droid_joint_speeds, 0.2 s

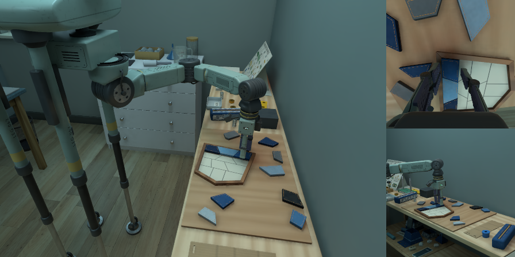R joints -61 87 85 110 92 95 139, 697 51 48, 1 0 -100, -14 -99 0, 45. Torso joints 575. Base. Camera 655 -728 608, -17 83 -53, 98 20 0

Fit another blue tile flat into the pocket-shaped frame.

[0.14, 0.04, -0.08, -0.11, -0.09, 0.03, 0.05, 0.51, 0.000, 0.000, 0.000, 0.00]
